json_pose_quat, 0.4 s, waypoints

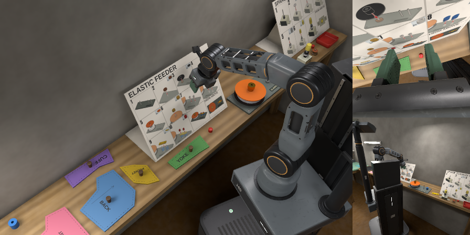R 198 -379 1010, 6 -33 -94, -99 -16 0, 44. Base. Camera 663 452 1906, -27 -60 -75, -92 40 0
{"arm": {"position": [0.198, -0.379, 1.010], "rotation": [0.110, 0.750, -0.639, 0.132], "gripper": 0.044}, "base": [0.000, 0.000, 0.000]}

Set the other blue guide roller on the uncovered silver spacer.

{"arm": {"rotation": [0.110, 0.749, -0.639, 0.132]}, "base": [0.053, 0.001, 0.056]}
